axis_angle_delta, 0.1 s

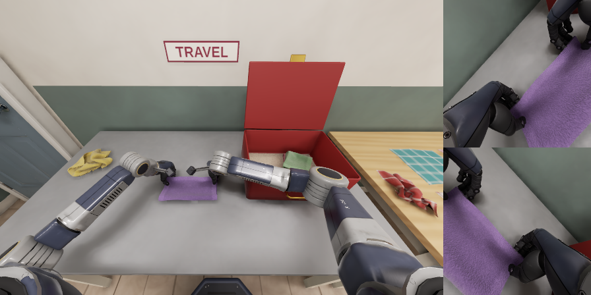R 534 41 828, -7 -2 -100, 97 24 -7, 24, tips 15 27 124, 21 66 126, 4 67 126, -12 67 122, -28 69 109. L 529 245 826, -7 2 -100, -97 24 7, 24, tips 15 -27 124, 21 -67 126, 4 -67 125, -12 -67 122, -28 -69 109. Base. Head 0 42. Camera 118 1 1404, 74 0 -67, 0 -100 0

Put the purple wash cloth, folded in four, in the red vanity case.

right position: 0.1 0.0 0.4; gripper: 2.6; thumb: 0.0 -0.4 0.0; index: 0.0 0.4 0.0; middle: 0.0 0.4 0.0; ring: 0.0 0.5 0.0; little: 0.0 0.4 0.0
left position: 0.1 0.0 0.4; gripper: 2.5; thumb: 0.0 0.1 0.0; index: 0.0 -0.1 -0.1; middle: 0.0 0.0 0.0; ring: 0.0 -0.2 0.0; little: 0.0 -0.2 0.0
base: 0.0 0.0 0.0
